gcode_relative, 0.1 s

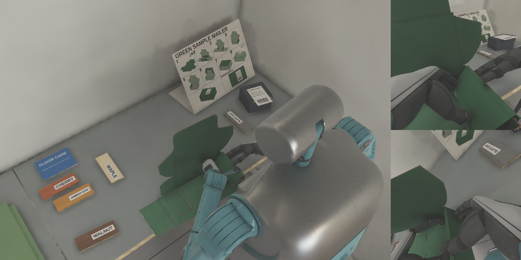R 397 -126 895, 8 97 -21, 75 -20 -64, 72, tips 14 3 124, 21 91 126, 5 90 125. L 389 -55 872, -1 -50 -87, -100 6 -2, 72, tips 15 -3 125, 21 -90 125, 4 -90 125. Base. Camera -261 593 2181, 51 -41 -75, -62 -79 1

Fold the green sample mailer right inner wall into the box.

T1 G91 G1 X0.1 Y-3.1 Z-0.5 A0.6 B-0.1 C4.0 S71.8
T2 G91 G1 X0.0 Y0.0 Z0.0 A0.0 B0.0 C0.0 S72.5
